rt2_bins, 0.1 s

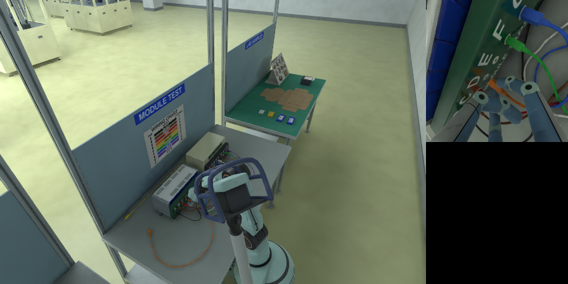R 427 -98 61, 47 -1 -89, -88 2 -47, 18, tips 0 28 100, 12 1 143, -10 0 143. Base. Camera -235 744 1350, 40 -69 -61, -87 -49 -1

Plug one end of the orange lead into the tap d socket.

0 128 128 128 128 128 128 250 128 128 128 128 128 128 128 128 128 128 128 128
